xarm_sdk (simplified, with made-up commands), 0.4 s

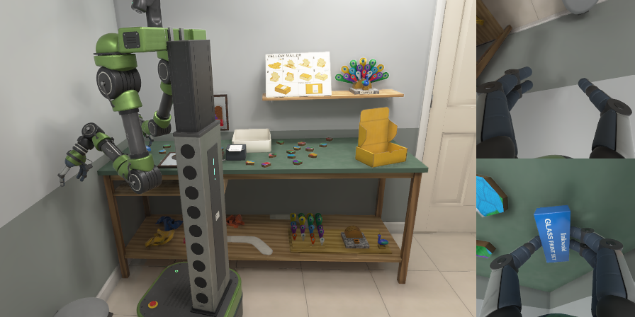R 542 -588 47, 13 -11 -99, 60 80 -1, 37, tips 0 -28 145, 12 27 146, -12 27 147. L 415 205 152, 41 0 -91, 16 99 7, 72, tips 0 45 145, 12 -44 147, -12 -44 146. Base. Camera -693 1297 703, 28 -90 -33, -96 -28 -4
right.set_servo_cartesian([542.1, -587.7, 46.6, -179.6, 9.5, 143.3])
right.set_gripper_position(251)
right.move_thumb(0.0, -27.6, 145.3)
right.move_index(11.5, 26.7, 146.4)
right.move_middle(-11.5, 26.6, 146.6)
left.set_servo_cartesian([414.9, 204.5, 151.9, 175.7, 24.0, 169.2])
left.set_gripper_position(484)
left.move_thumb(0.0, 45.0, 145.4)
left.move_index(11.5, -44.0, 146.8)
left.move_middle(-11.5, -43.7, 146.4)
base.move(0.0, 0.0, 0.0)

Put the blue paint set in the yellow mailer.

right.set_servo_cartesian([438.2, -564.4, 81.8, -179.5, 8.9, 144.5])
right.set_gripper_position(150)
right.move_thumb(0.0, -19.6, 143.3)
right.move_index(11.5, 20.5, 145.2)
right.move_middle(-11.5, 19.6, 144.6)
left.set_servo_cartesian([414.7, 204.7, 151.9, 175.7, 24.0, 169.2])
left.set_gripper_position(486)
left.move_thumb(0.0, 45.3, 145.3)
left.move_index(11.5, -44.3, 146.8)
base.move(-0.2, 0.0, 0.0)
